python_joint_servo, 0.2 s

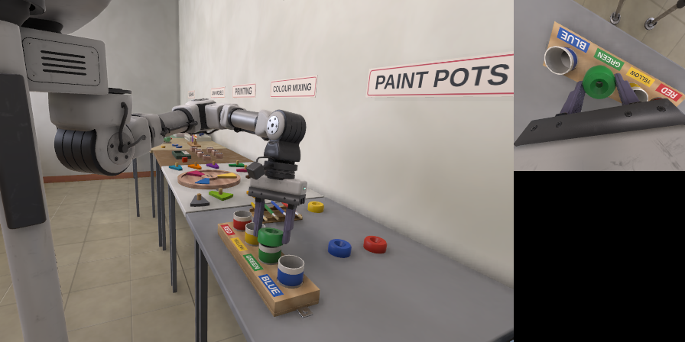R joints -30 98 86 130 72 83 59, 498 -228 867, -18 -7 -98, -37 93 0, 54. Torso joints 559. Base. Camera 97 -594 1130, 67 70 -23, 73 -68 5
arm.servo_j([-0.523, 1.712, 1.496, 2.266, 1.250, 1.441, 1.035])
arm.gripper.move(0.054)
torso.move(0.559)
base.move(0.000, 0.000, 0.000)

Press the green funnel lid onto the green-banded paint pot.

arm.servo_j([-0.516, 1.721, 1.504, 2.282, 1.274, 1.433, 1.014])
arm.gripper.move(0.048)
